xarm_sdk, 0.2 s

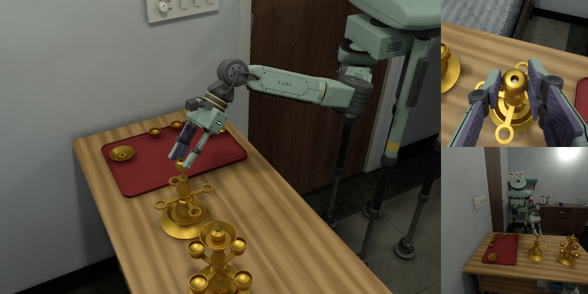R 928 322 224, 64 29 -71, 41 -91 0, 31. Base. Camera 1104 1181 915, -24 -76 -60, -95 32 -2
arm.set_servo_cartesian([928.4, 321.5, 224.1, -179.8, -44.8, 24.3])
arm.set_gripper_position(216)
base.move(0.0, 0.0, 0.0)

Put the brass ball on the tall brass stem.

arm.set_servo_cartesian([927.9, 321.4, 220.7, -179.9, -44.8, 24.3])
arm.set_gripper_position(131)
base.move(0.2, -0.1, 0.0)
